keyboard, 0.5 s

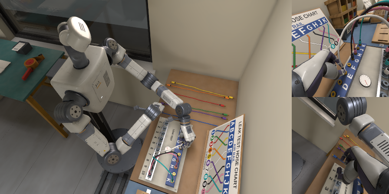R -28 1088 646, -3 100 1, 29 0 96, 13, tips 17 27 106, 17 67 108, 7 43 74, -10 40 66, -21 39 59. L 126 1115 437, -27 92 -27, -50 10 86, 1, tips 15 -35 125, 16 -58 126, 6 -43 74, -10 -40 66, -21 -39 59. Base. Camera 1203, -7 81 58, 100 8 0

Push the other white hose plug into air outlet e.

L> x1 thumb 1 -7 -3 index 1 7 -3 middle 0 0 -4 ring 0 0 -4 little 0 0 -2
